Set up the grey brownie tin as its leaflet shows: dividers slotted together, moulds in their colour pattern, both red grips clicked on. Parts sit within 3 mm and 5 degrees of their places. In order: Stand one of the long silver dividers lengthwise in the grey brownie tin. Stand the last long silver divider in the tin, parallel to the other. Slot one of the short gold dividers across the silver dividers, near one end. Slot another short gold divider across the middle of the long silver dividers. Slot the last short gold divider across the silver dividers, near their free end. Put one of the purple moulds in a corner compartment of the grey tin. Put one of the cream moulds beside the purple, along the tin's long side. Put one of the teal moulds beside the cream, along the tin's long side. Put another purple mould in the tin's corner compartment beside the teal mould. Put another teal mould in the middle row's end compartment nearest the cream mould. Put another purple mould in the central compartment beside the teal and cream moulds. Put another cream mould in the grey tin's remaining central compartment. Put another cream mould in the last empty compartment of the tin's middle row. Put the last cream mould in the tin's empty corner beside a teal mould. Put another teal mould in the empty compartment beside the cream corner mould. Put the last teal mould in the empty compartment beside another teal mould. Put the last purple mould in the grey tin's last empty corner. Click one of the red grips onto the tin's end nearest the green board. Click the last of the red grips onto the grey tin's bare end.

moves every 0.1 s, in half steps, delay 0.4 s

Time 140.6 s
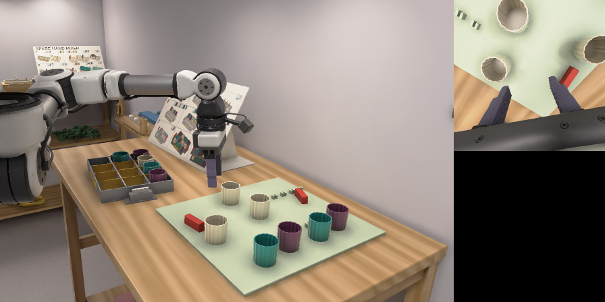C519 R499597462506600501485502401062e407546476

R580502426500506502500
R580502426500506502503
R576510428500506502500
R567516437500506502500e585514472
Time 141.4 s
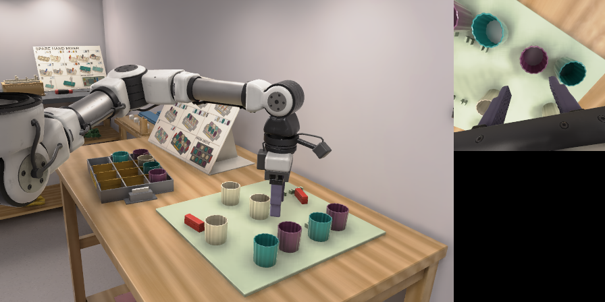C519 R533599431501600500476500403062e450544469

R500500500
hold
hold
R500500500
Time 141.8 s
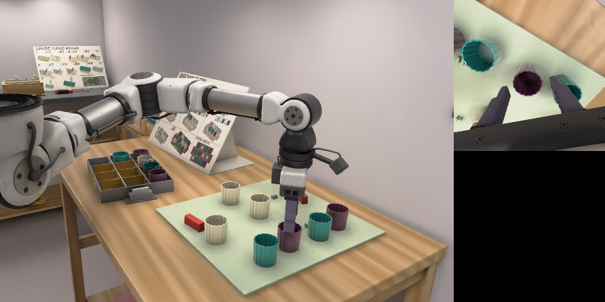C519 R536603428500600500476500403065e455546467

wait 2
R498514504
R499528506
R499532506
R500526502500500500478
R500514500
R500506500
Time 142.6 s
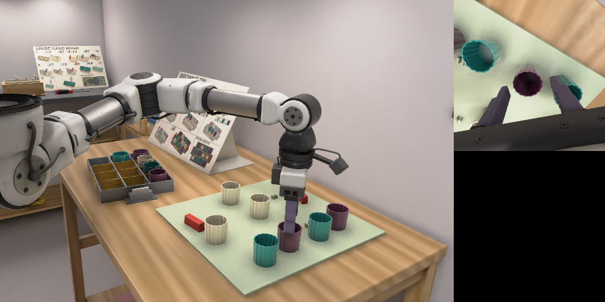C519 R536605428500600500476500403065e454547468

hold
hold
hold
hold
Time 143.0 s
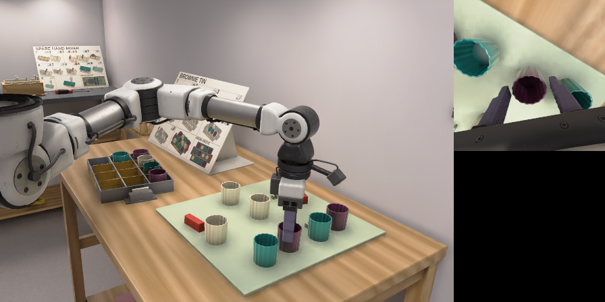C519 R536609429500600500476500403049e455549468

R500480500
R500458500
R500438500
R498428502
R484428516
R465438530
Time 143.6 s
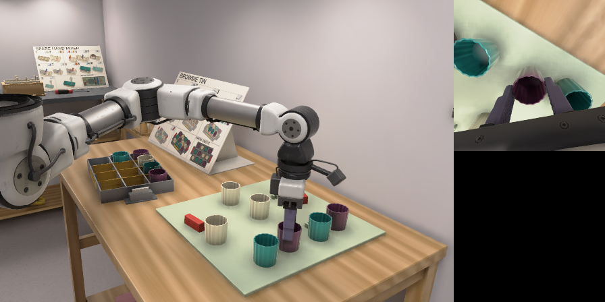C519 R536607429500600500476500403048e454547468

R443458547500502500500
R429478561
R422490570498502502500
R418496570
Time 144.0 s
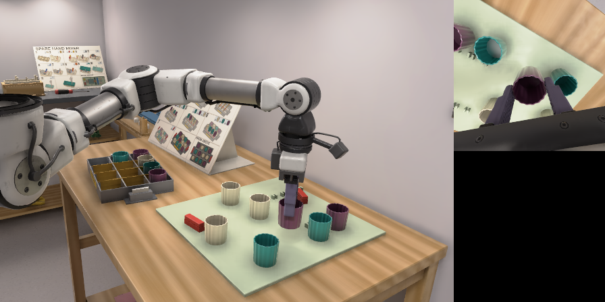C519 R534592431501600500476500403048e450540468

R416500571
R416500573500502500500
R416500573e404518508
R416500573
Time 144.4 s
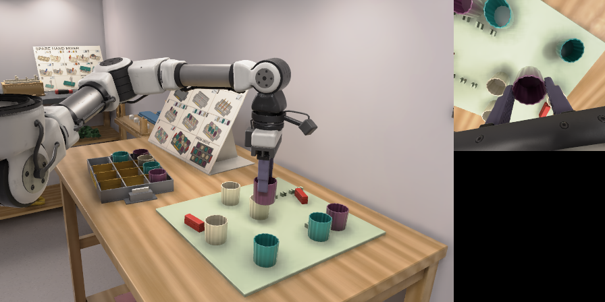C519 R518588444501600500474500403048e431540474

R416500573500502502500
R416500573
R416500573
R416500573500502500500
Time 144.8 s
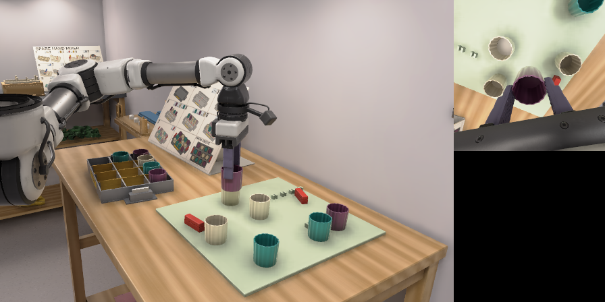C519 R500588459501600499473500404048e410543475

R416500573e420486473
R416500573e424480469
R416498573
R416500573502502500500
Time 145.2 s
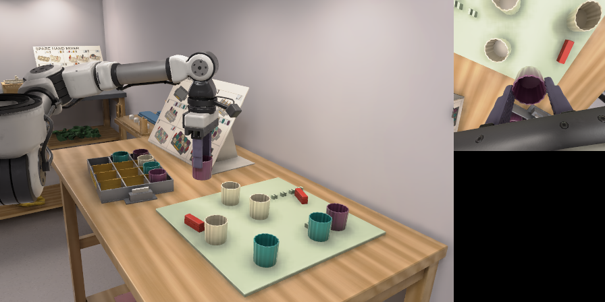C519 R482588475500600499472500404048e392546473

R416500575
R416500573500502502500
R416500573
R416500573
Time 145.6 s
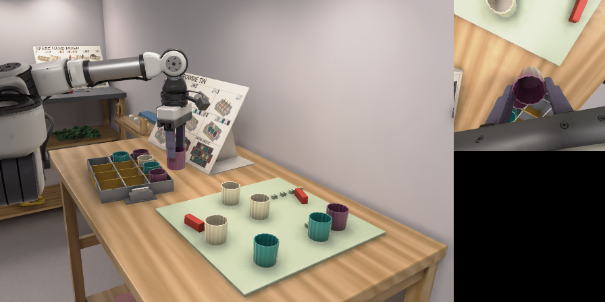C519 R465588490501600499471500404048e377544467

R416500573502502500500
R418504570
R423512566
R435522558
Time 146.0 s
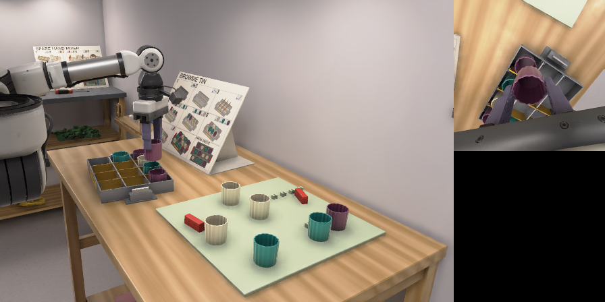C519 R447588506500600499470499405048e369546462

R456532540500502502500
R478534519
R493522507
hold
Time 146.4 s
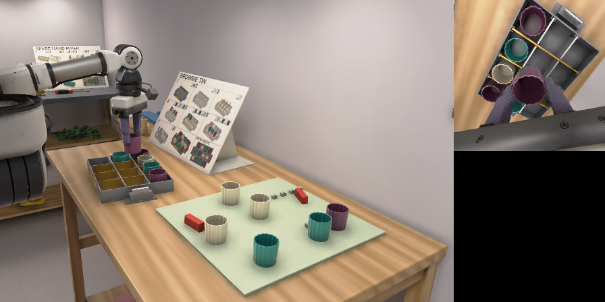C519 R428590522501600500469500405048e365548460

hold
hold
R502516500
R500532500
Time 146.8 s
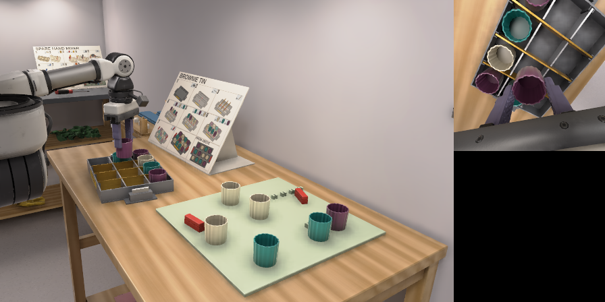C519 R425595524500600500468500405048e364550460

R500544500
R500548500
R500546498
R500538500502500500500
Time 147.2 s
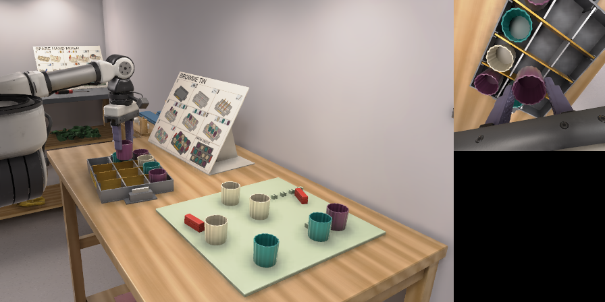C519 R425598524500600500468500405048e364552460

R500530500
R500520500500500500511
R500510500
R500504500
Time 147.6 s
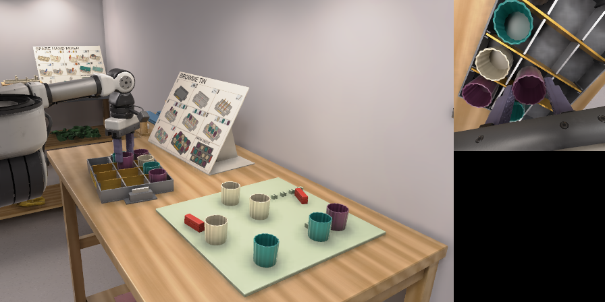C519 R425608524500600500468500405048e363557460

hold
hold
hold
hold
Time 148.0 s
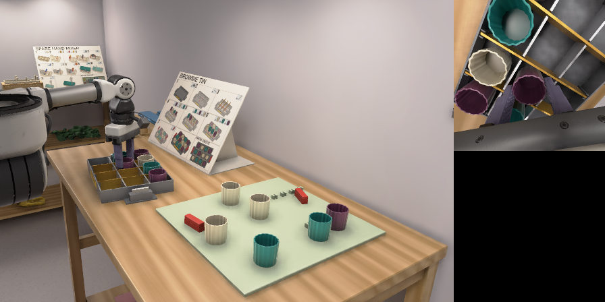C519 R425610524500600500468500405052e363558460

hold
R500478500
R504456498
R527440487
R553440471500498500500
R576458459500496500500
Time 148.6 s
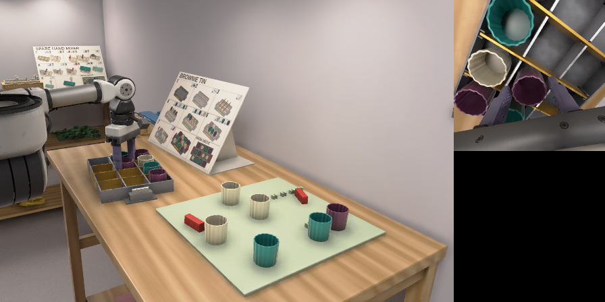C519 R425609524500600500468500405059e363557460

R589480451500494500500
R596494448
R598498448500496500503e548504528
R598500448500496498500e552502528
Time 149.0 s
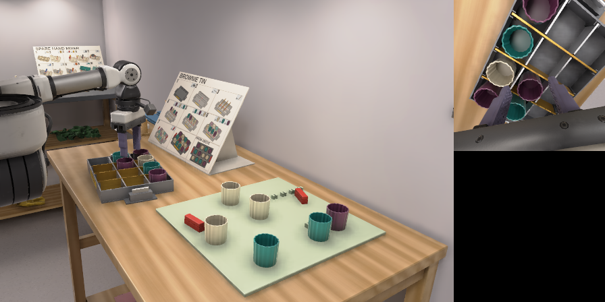C519 R435598519500600500470500405059e366551462

R596500448500494498500e556500527
R596500448e562494527
R596500446500496500500
R596500446498496500500
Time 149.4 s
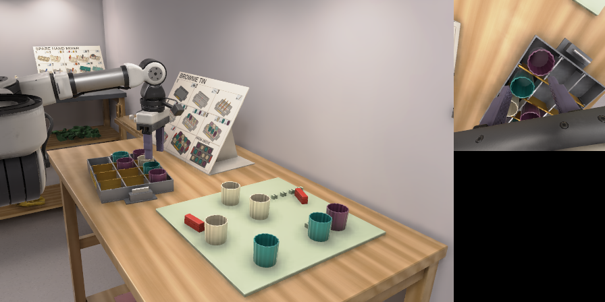C519 R456597508500600500473500404062e376551467

R596500448498496498500
R596502448500496498500
R594502448500496500500
R589508451500496500500
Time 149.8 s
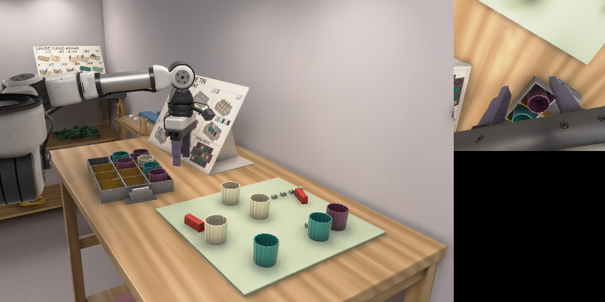C519 R476597497500600500476500403062e390549473

R581516456500496500500
R557524471
R532528482500498498500
R513520492
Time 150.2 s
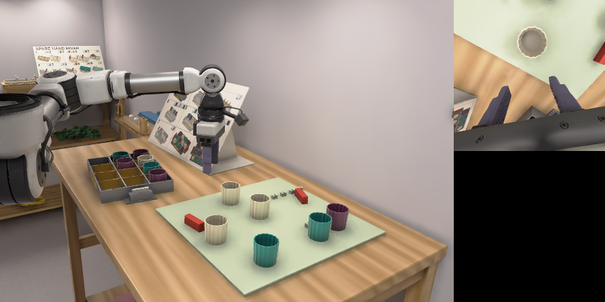C519 R496598486500600500479500402062e407548476

hold
hold
hold
R500514498
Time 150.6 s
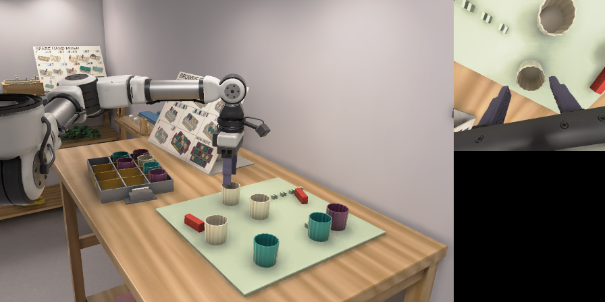C519 R505603481500600500481500402062e415550477

R502530496
R502532496
R502524498500500500480
R500514500
R500508500
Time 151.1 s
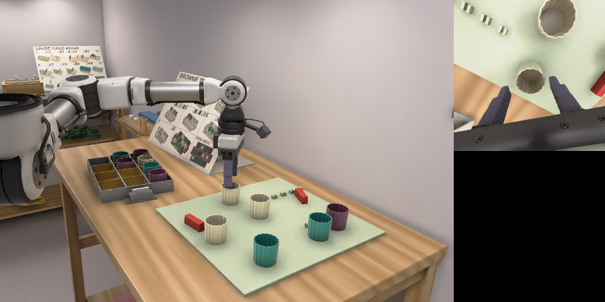C519 R505605481500600500481500402062e415551477

hold
hold
hold
hold
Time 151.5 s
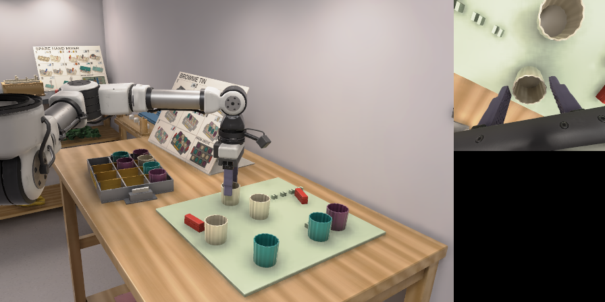C519 R505609481500600500481500402062e415553477

hold
R500478500
R500456500
R500436500
R496428502
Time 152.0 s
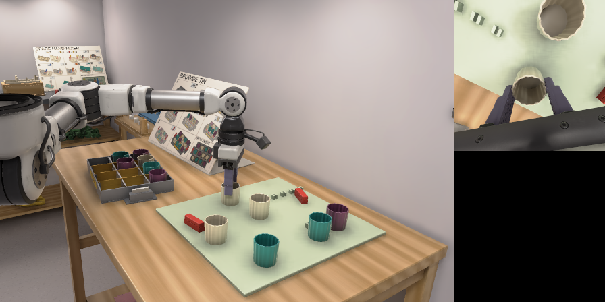C519 R505609481500600500481500402048e415553477

R475432511500502500500
R448444520
R425464529500504500500
R410480537
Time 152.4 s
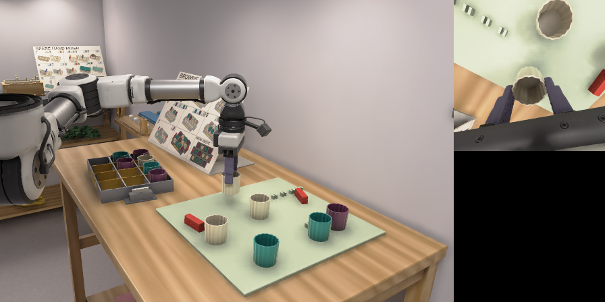C519 R505597481501600500481500402048e415547476

R400494542498506502500e412512487
R396498543498506502500
R394500543500506500500
R396500541500506500500
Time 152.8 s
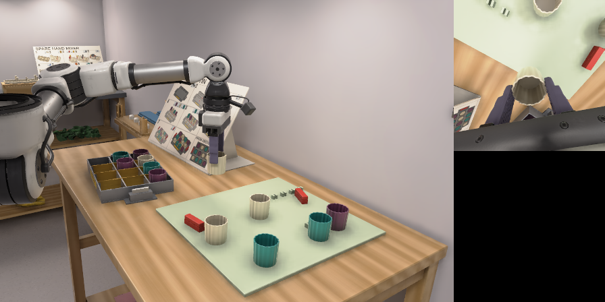C519 R490589487501600500478500402048e402544474

R396500541
R396500543500504502500e425482461
R394500543500506502500e430476458
R396502541500506500500
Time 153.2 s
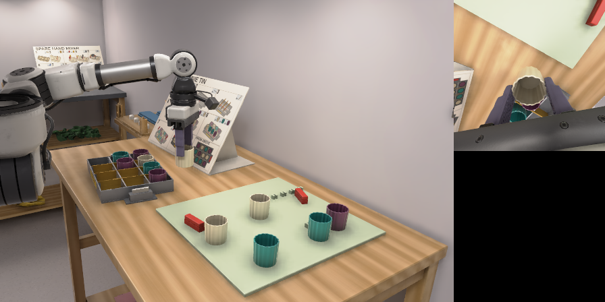C519 R468589496501600500474500403048e383547470

R404510540500504500500
R416520536500504502500
R440528523
R467532512500502500500
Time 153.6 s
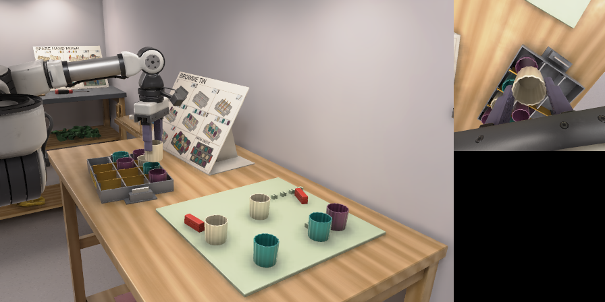C519 R446589504501600500470500405048e368545461

R489520505
R496508502
hold
hold
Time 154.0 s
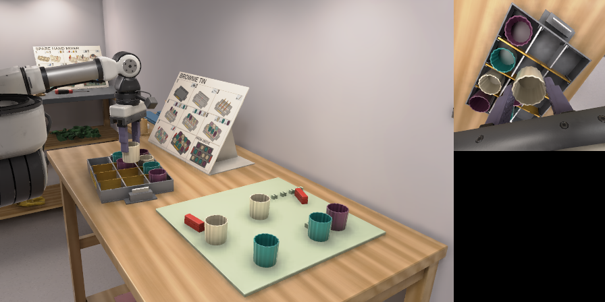C519 R433594510500600500468500405048e361548457

R500516500
R500532500
R500544500
R500546500
R500544498
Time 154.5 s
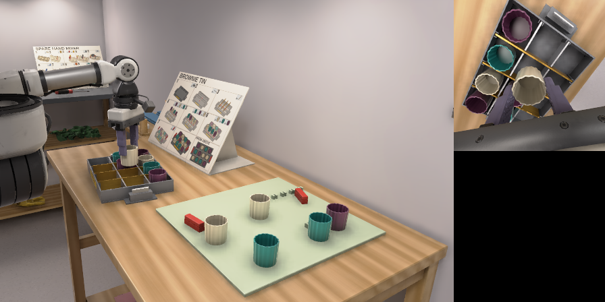C519 R432596510500600500468500405048e360549457

R502538498502500500500
R500530500
R500520500500500500511
R500510500
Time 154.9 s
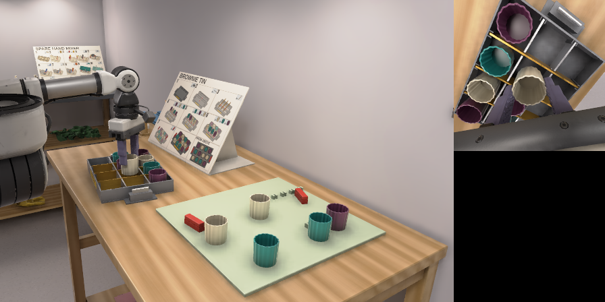C519 R432605510500600499468500405048e360554457

hold
hold
hold
R500500500
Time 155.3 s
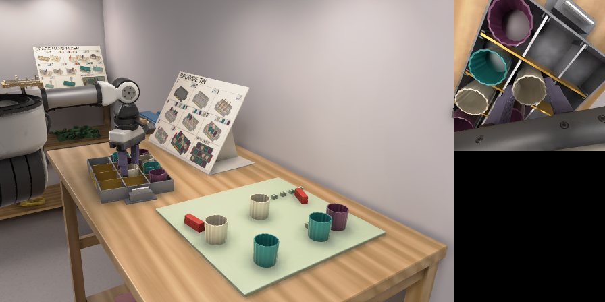C519 R432610510500600500468500405048e359556457

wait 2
R500480500
R504456498
R518438480
R535436457
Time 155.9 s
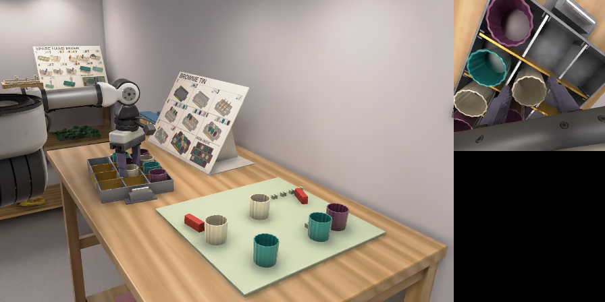C519 R432611510500600500468500405059e360556457

R553454437500498500500
R565478424
R570494417498498500500
R570500417498496500500
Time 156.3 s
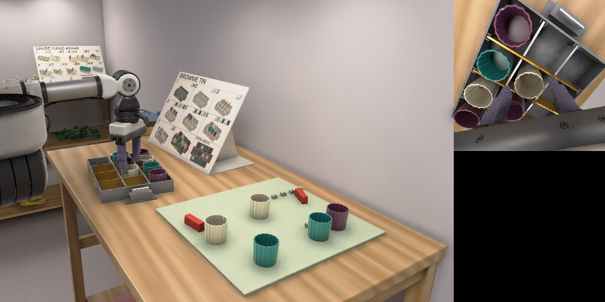C519 R435601507500600500468500405059e361550457

R570500417
R570500417500498500503
R570500417500498498500
R570500417498496498500
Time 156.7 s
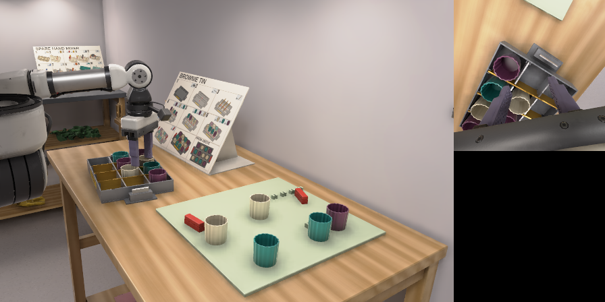C519 R448597491500600500470500405059e366547460

R570500417
R570500417500498500500
R570500417500498500500
R570500417
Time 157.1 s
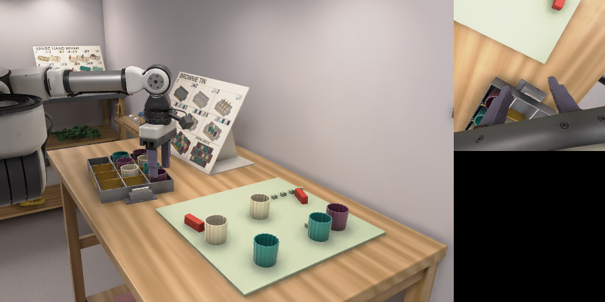C519 R463597473500600501472501404062e376544466

R568500417498496498500
R568502417
R565510424500498500500e596492512
R558518432500498500500e588500509
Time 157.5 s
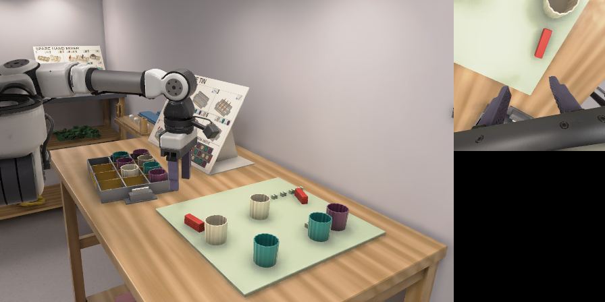C519 R479597456500600500474500404062e393540472

R541526453e563506504
R521528473e535514504
R507520489e512510503
Re500506502
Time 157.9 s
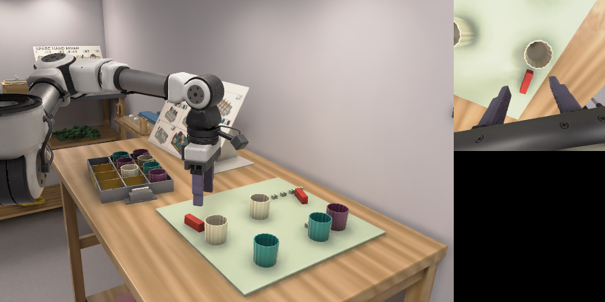C519 R493598439500600500476500403062e412538474

R500500500
hold
R500502500
R500514502
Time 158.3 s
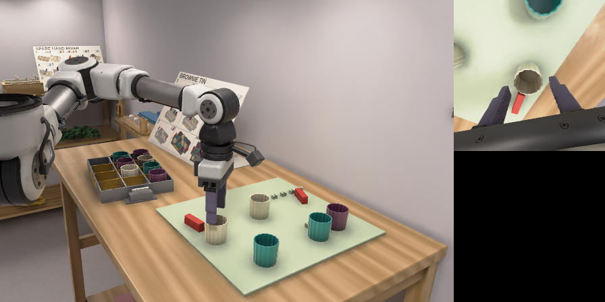C519 R497603434500600500476500403062e417539475

R500528504
R500530504
R500524502500500500480
R500514500
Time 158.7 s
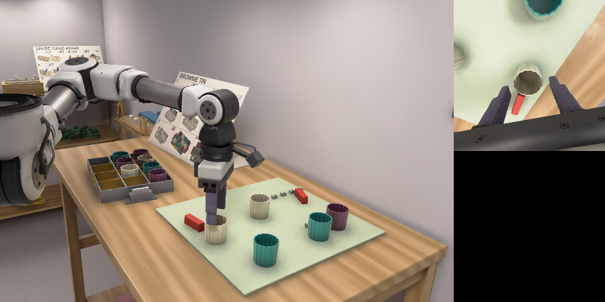C519 R497604434500600500476500403062e417540475

R500508500
hold
hold
hold
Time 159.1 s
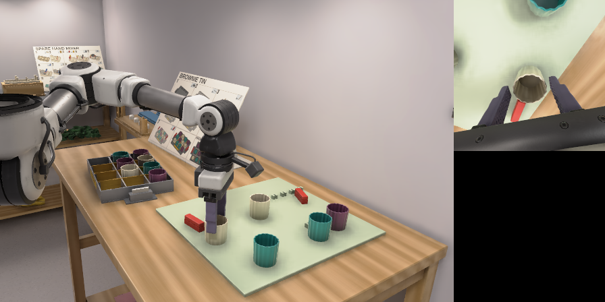C519 R497609434500600500476500403058e417543475

hold
R500482500
R500460500
R500438500
R498430502
R486432516
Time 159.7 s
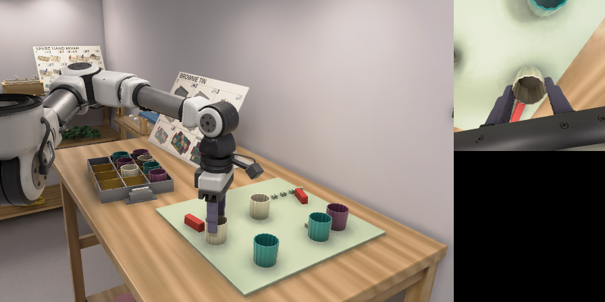C519 R497609434500600500476500403048e417542475

R470440532
R452458552500502500500
R440478566500504500500
R431492575
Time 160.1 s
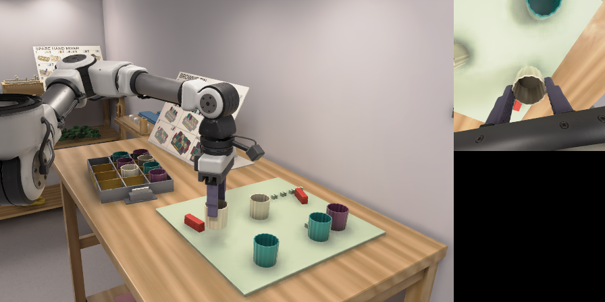C519 R497596435500600500476500403048e414536474

R429496577500502502500
R427500577500504502500
R427500579
R425500580502504500500
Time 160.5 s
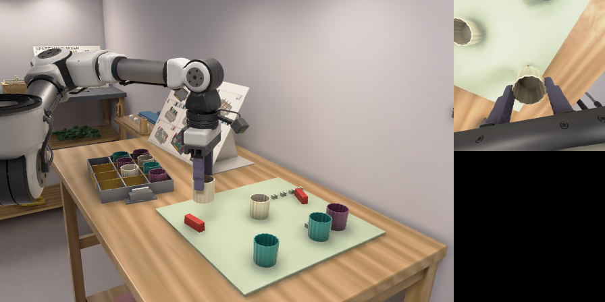C519 R486588446501600500474500403048e397537472

R427500579
R427500579500502502500
R427500577500504502500
R427502577e448504468
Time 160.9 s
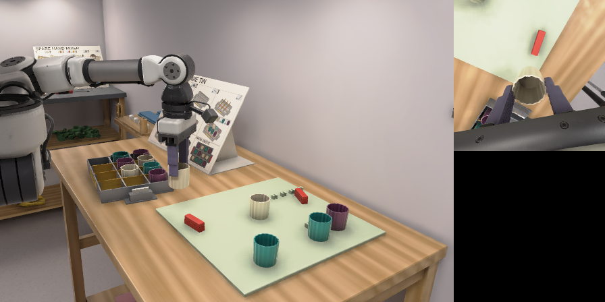C519 R470588463500600500472500404048e379542467

R427504577502502500500e453490465
R432512573500502500500e460496471
R441520564500504500500e474508481
R461530543e483518490
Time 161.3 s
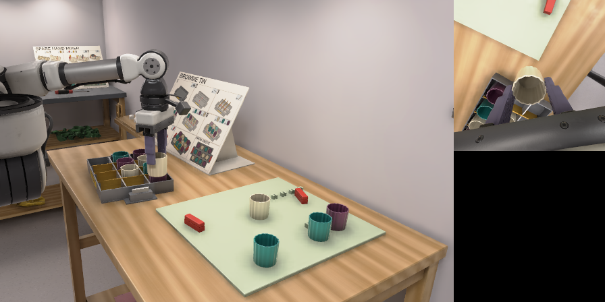C519 R454588480500600500470500405048e366545460

R478532521
R493520507
hold
R502500500
